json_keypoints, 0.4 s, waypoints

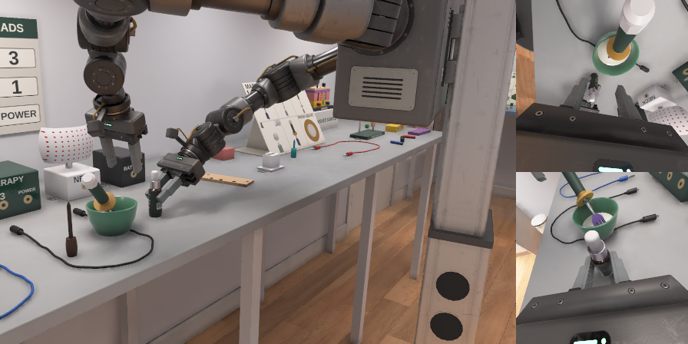R 549 162 50, 18 83 -53, 98 -21 1, 30. L 545 277 153, 11 -33 -94, 99 9 8, 52. Base. Camera -108 1044 403, 40 -88 -26, -91 -42 4
{"right": {"points": [527.9, 62.7, 113.5, 525.1, 167.6, 50.2, 573.8, 157.2, 50.5]}, "left": {"points": [531.8, 316.1, 265.3, 580.6, 280.1, 155.8, 509.4, 273.4, 149.7]}, "base": [0.0, 0.0, 0.000]}

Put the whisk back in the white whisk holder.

{"right": {"points": [527.9, 61.4, 113.1, 539.7, 163.4, 50.1, 559.3, 159.2, 50.2]}, "left": {"points": [516.8, 447.7, 257.2, 575.8, 384.2, 166.7, 506.2, 367.0, 161.9]}, "base": [-0.1, 0.0, 0.000]}
